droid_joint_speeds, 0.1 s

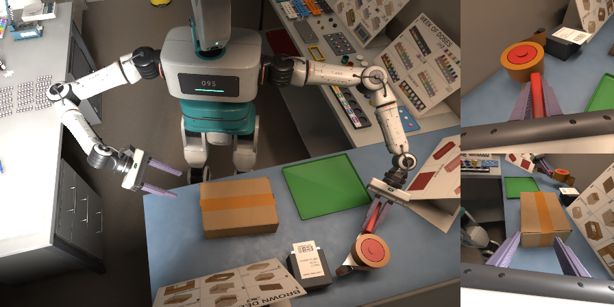R joints 74 64 -81 110 -53 52 -60, 424 -95 182, 1 82 -57, 100 -1 0, 76. L joints 85 91 -116 69 -8 43 -98, 481 589 82, 74 -36 -56, -43 -90 0, 22. Torso joints 378. Base. Camera 858 153 1086, -54 -7 -84, -10 99 -1

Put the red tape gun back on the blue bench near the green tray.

[0.00, 0.00, 0.00, 0.00, 0.00, 0.00, 0.00, 0.41, -0.48, -0.39, -0.24, -0.40, 1.08, 0.09, -0.85, 1.00, 0.001, 0.000, 0.000, 0.00]
